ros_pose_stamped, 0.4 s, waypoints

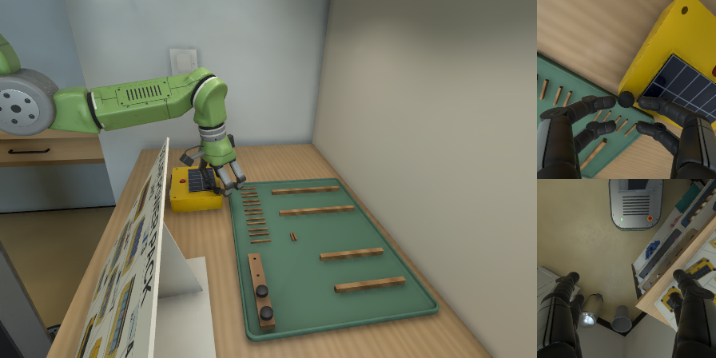R 378 -91 1058, 0 0 -100, 0 100 0, 126, tips 18 -74 147, 18 74 147, -18 74 147, -18 -74 147. L 239 576 848, 2 15 -99, -100 8 -1, 27, tips 18 22 131, 18 -21 131, -18 -21 130, -18 21 130. Base. Camera 743 175 1237, -58 65 -49, 73 68 5
right_pose: {position: {x: 0.3775, y: -0.0912, z: 1.0577}, orientation: {x: 0.000, y: -1.000, z: 0.000, w: 0.001}}
right_gripper: {position: 0.1261}
right_thumb: {thumb_x: 0.0184, thumb_y: -0.0739, thumb_z: 0.1467}
right_index: {index_x: 0.0184, index_y: 0.0737, index_z: 0.1467}
right_middle: {middle_x: -0.0184, middle_y: 0.0737, middle_z: 0.1467}
right_ring: {ring_x: -0.0184, ring_y: -0.0737, ring_z: 0.1467}
left_pose: {position: {x: 0.2395, y: 0.5755, z: 0.8479}, orientation: {x: -0.678, y: 0.731, z: 0.050, w: 0.058}}
left_gripper: {position: 0.0269}
left_thumb: {thumb_x: 0.0183, thumb_y: 0.0217, thumb_z: 0.1305}
left_index: {index_x: 0.0184, index_y: -0.0212, index_z: 0.1305}
left_middle: {middle_x: -0.0184, middle_y: -0.0210, middle_z: 0.1303}
left_ring: {ring_x: -0.0184, ring_y: 0.0210, ring_z: 0.1304}
base: {forward: 0.0000, left: 0.0000, turn_left: 0.000}

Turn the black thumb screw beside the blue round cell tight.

right_pose: {position: {x: 0.3777, y: -0.0909, z: 1.0576}, orientation: {x: 0.000, y: -1.000, z: 0.001, w: 0.001}}
right_ring: {ring_x: -0.0184, ring_y: -0.0736, ring_z: 0.1467}
left_pose: {position: {x: 0.2242, y: 0.5695, z: 0.8476}, orientation: {x: -0.931, y: 0.357, z: 0.072, w: 0.026}}
left_gripper: {position: 0.0267}
left_thumb: {thumb_x: 0.0183, thumb_y: 0.0216, thumb_z: 0.1305}
left_index: {index_x: 0.0184, index_y: -0.0211, index_z: 0.1306}
left_middle: {middle_x: -0.0184, middle_y: -0.0212, middle_z: 0.1304}
left_ring: {ring_x: -0.0184, ring_y: 0.0214, ring_z: 0.1308}
base: {forward: 0.0000, left: 0.0001, turn_left: 0.000}
